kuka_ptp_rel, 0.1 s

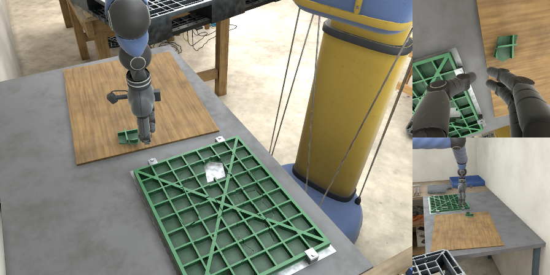R joints 92 34 -117 96 -71 0 -79, 750 -239 88, -7 -9 -99, -64 -76 11, 20, tips 0 -22 177, 15 20 178, -15 21 178. Torso joints 878. Base. Camera 1216 430 754, -55 -52 -65, -68 73 0

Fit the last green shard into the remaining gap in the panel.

PTP_REL {A1 -0.66, A2 2.00, A3 1.16, A4 0.21, A5 0.14, A6 -0.48, A7 6.82}
GRIP(16.5)
SET_middle({middle_x 0.0, middle_y -1.0, middle_z -0.3})
